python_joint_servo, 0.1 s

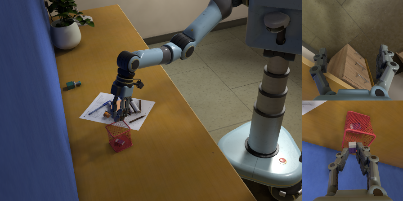R joints 59 23 51 13 -84 -1, 704 -489 127, 39 -12 -91, 25 97 -2, 17. L joints 53 0 63 0 -115 0, 613 241 82, -5 0 -100, 0 100 0, 104. Torso joints 370. Camera 1462 111 914, -69 -40 -60, -45 89 -7
right.servo_j([1.036, 0.400, 0.898, 0.218, -1.468, -0.014])
right.gripper.move(0.017)
left.servo_j([0.932, 0.000, 1.101, 0.002, -2.006, 0.000])
left.gripper.move(0.104)
torso.move(0.370)

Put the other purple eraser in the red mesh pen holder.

right.servo_j([1.085, 0.367, 0.818, 0.161, -1.429, 0.019])
right.gripper.move(0.000)
left.servo_j([0.932, 0.000, 1.100, 0.003, -2.006, 0.000])
